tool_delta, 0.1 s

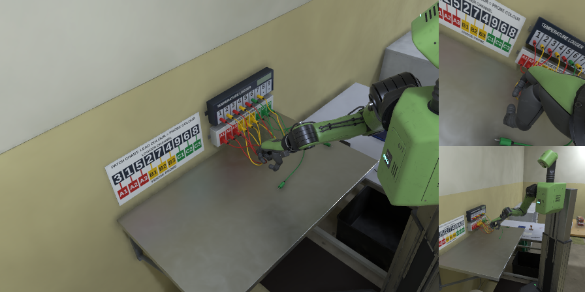R 94 925 962, -18 98 -3, -63 -9 77, 10, tips 17 29 106, 18 64 107, 7 44 74, -10 40 66. Base. Camera 1030, -5 65 76, 100 8 0

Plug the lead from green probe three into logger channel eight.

R490497500500496497499t500500500i500500500m500500499r500501500 B500500500
